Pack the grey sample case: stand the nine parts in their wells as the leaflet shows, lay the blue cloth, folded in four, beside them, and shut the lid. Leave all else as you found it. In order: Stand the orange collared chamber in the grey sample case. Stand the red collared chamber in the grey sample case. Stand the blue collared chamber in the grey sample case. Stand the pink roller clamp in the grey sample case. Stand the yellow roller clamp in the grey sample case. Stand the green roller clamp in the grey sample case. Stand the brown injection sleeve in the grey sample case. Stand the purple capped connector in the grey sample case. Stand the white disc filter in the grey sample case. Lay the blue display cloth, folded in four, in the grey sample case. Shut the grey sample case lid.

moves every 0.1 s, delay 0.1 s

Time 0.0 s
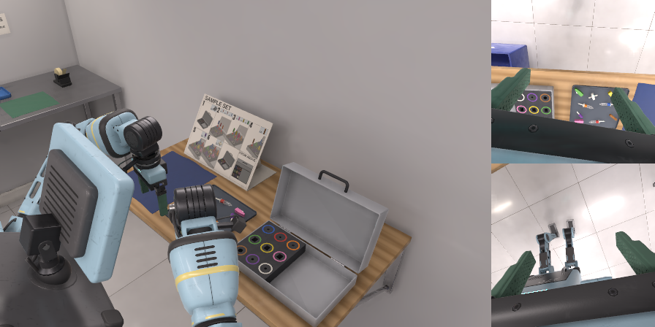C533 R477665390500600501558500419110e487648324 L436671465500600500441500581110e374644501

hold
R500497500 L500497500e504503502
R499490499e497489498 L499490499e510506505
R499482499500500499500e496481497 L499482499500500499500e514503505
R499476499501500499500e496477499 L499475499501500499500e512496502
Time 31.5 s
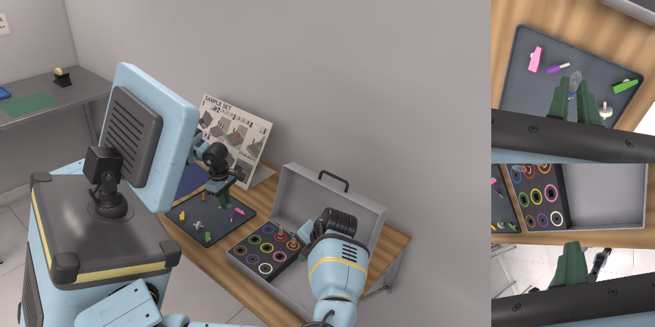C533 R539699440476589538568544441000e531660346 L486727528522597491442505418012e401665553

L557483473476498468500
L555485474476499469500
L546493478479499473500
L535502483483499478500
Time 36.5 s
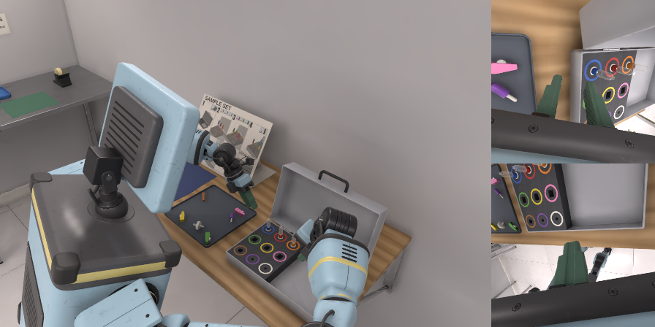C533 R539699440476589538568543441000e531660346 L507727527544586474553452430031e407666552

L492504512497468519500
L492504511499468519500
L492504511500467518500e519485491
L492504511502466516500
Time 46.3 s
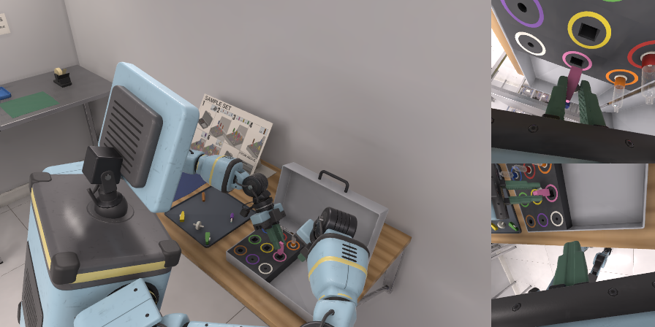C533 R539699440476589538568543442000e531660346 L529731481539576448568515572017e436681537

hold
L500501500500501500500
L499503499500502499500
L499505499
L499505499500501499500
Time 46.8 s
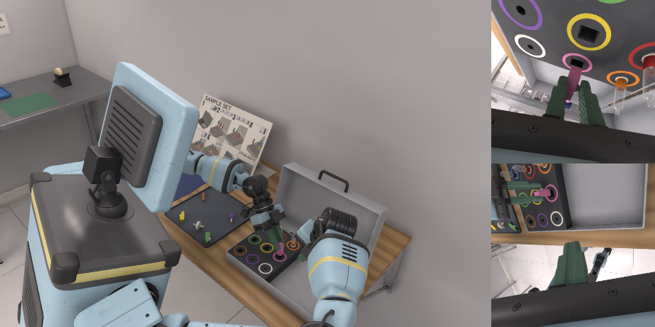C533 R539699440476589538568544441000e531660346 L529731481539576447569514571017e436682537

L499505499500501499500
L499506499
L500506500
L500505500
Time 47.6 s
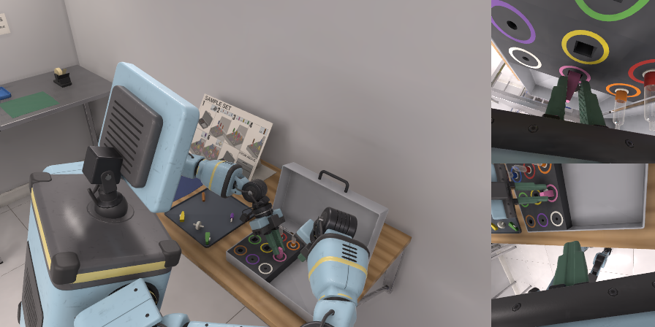C533 R539699440476589538568543441000e531660346 L529736481539575447570513570017e436685536

L500503500
hold
hold
L500500500500500500515
hold
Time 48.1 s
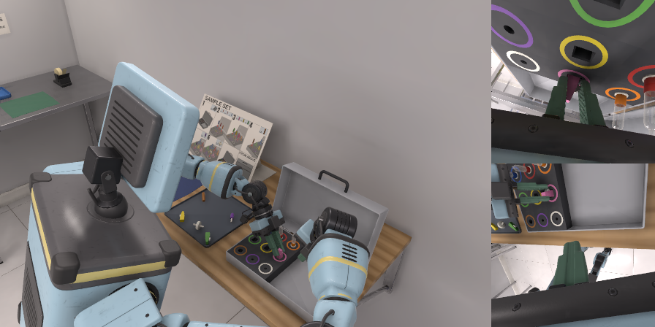C533 R539699440476589538568543441000e531660346 L529738481539575447570513570017e436685536

hold
hold
L499498501
L497491504
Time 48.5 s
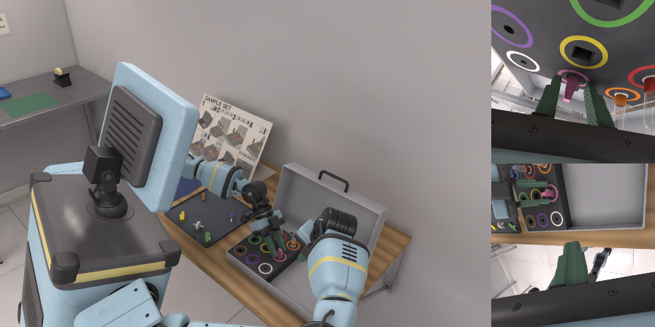C533 R539699441476589538568544441000e531660346 L529738481539575447570513570032e436685536

L493482508
L486477513501502500500
L478477518502504499500
L465483526503507500500
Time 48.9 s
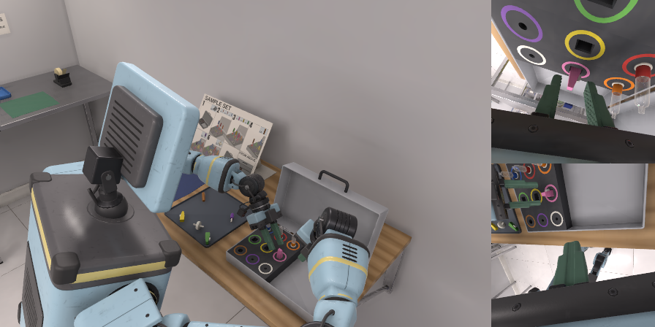C533 R539699440476589538568544442000e531660346 L525731484539576447570513570032e432682539

L453490531505510500500
L448496533505511500500
L447500533505511500500
L446502533505511500500
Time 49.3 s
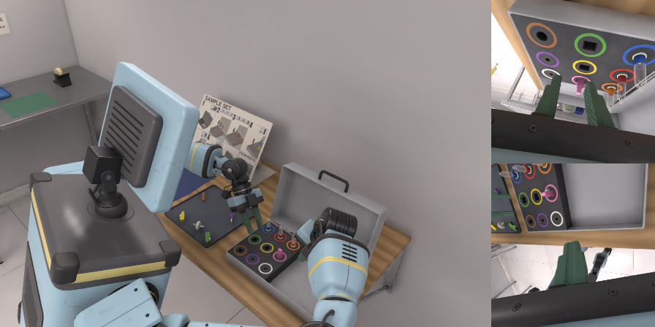C533 R539699441476589538568544442000e531660346 L507726497533579448579508561032e415678549

L446503533505511501500
L446505533504511501500
L446506534504512501500
L446506533504512501500
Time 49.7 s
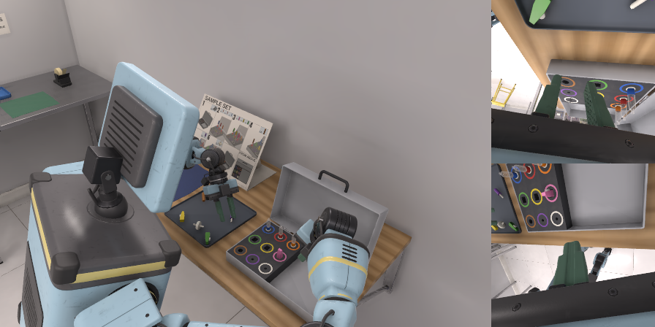C533 R539699440476589538568544442000e531660346 L483727511525583450588503548032e394677554

L447507533504512500500
L447509533504512500500
L447510532503512501500
L451514529503511501500
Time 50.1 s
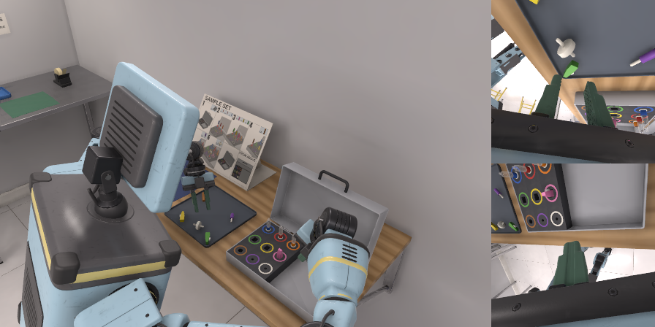C533 R539699440476589538568544442000e531660346 L459730526516586452595500532032e373676554

L459518525503509501500
L474520516502506501500
L489519507501503501500
L497512502
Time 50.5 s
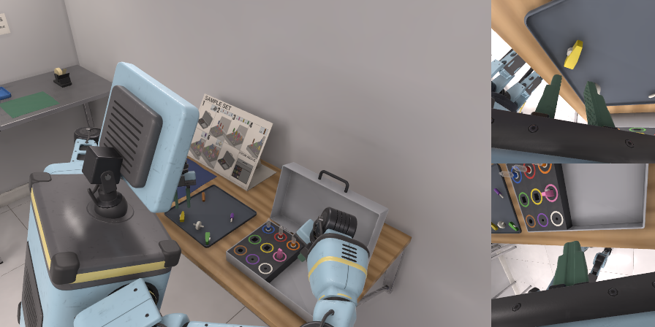C533 R539699441476589538568544442000e531660346 L442737537509588453598500519032e361676551

hold
L500500500500500500500
hold
L500502501
L498508504500499500500
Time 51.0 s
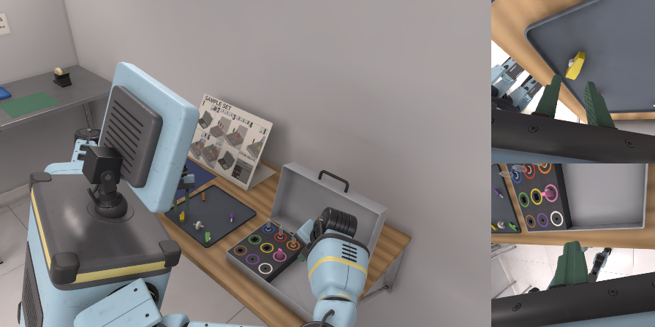C533 R539699440476589538568543441000e531660346 L441740537508588454598500518032e362676551

L496514505
L497517504500499499500
L499515502e503499501
L500508500e503498501
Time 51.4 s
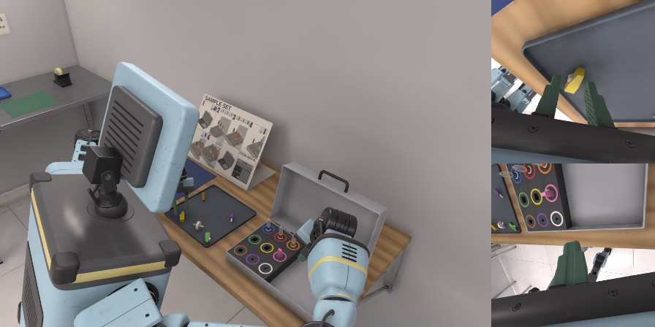C533 R539699441476589538568543441000e531660346 L440747539509588454598500519032e361677551

hold
hold
hold
L500500500500500500468
hold
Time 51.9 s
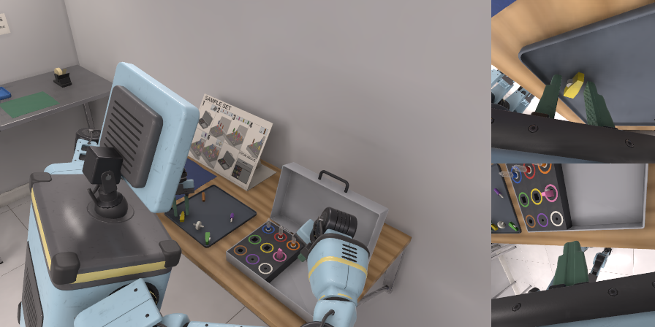C533 R539699440476589538568543442000e531660346 L440748539509588454598500519032e362677551

hold
hold
hold
hold
L500491500
